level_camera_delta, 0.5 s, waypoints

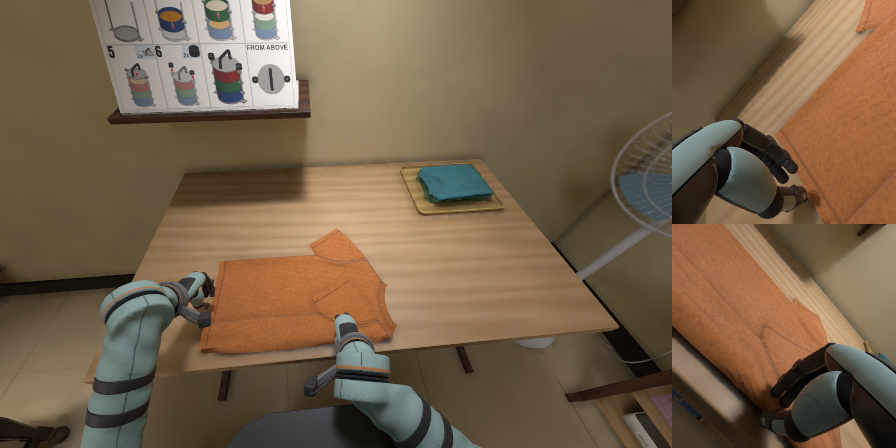R 20 581 182, 0 100 5, -9 -5 99, 13, tips 12 26 105, 17 52 105, 3 52 105. L -284 543 254, 0 100 2, 9 2 -100, 13, tips 13 -27 104, 18 -52 105, 4 -52 105. Base. Head -5 42. Camera 1384, 1 75 67, 100 -1 0

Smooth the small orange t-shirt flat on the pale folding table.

R500502499500500500501t500499499i501500500m500501500 L497497527503500500500t500500500i500500500m500500500 B501501500
